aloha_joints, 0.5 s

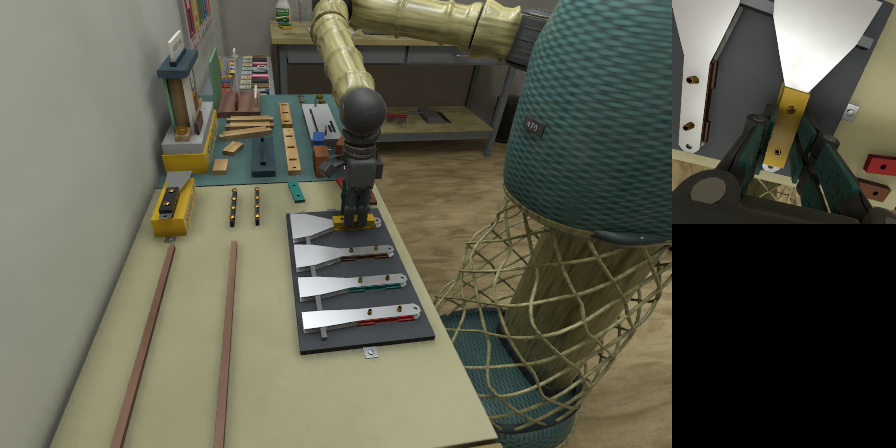R joints 97 35 72 125 87 76 -87, 558 -33 44, 0 0 -100, -7 -100 0, 25. Torso joints 660. Base. Camera 778 635 523, -21 -78 -59, -97 23 4
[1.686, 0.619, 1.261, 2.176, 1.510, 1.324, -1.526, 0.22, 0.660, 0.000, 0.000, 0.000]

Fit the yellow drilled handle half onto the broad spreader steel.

[1.686, 0.622, 1.260, 2.181, 1.500, 1.319, -1.521, 0.36, 0.660, 0.000, 0.000, 0.000]
